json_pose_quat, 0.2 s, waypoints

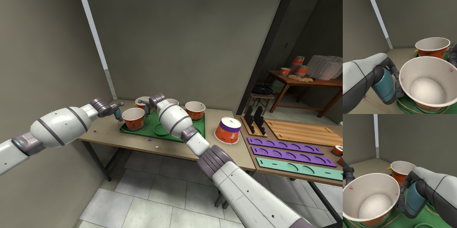R 951 202 905, 6 40 -91, 99 9 11, 0, tips 23 46 133, 27 69 136, 9 56 79. L 899 370 904, 23 -19 -95, -87 -48 -12, 0, tips 23 -46 132, 27 -69 135, 9 -56 78. Base. Head 0 35. Camera 221 0 1416, 82 0 -57, 0 -100 0
{"right": {"position": [0.951, 0.202, 0.905], "rotation": [0.113, -0.652, -0.729, -0.175], "gripper": 0.000, "thumb": [0.023, 0.046, 0.133], "index": [0.027, 0.069, 0.136], "middle": [0.009, 0.056, 0.079]}, "left": {"position": [0.899, 0.370, 0.904], "rotation": [0.021, 0.848, -0.507, 0.151], "gripper": 0.000, "thumb": [0.023, -0.046, 0.132], "index": [0.027, -0.069, 0.135], "middle": [0.009, -0.056, 0.078]}, "base": [0.000, 0.000, 0.000], "head": [0.002, 0.610]}

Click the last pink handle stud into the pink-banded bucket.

{"right": {"position": [0.950, 0.207, 0.905], "rotation": [0.113, -0.650, -0.731, -0.174], "thumb": [0.024, 0.051, 0.130], "index": [0.028, 0.063, 0.133]}, "left": {"position": [0.900, 0.366, 0.903], "rotation": [0.021, 0.847, -0.510, 0.149], "thumb": [0.024, -0.051, 0.131], "index": [0.028, -0.063, 0.133]}}
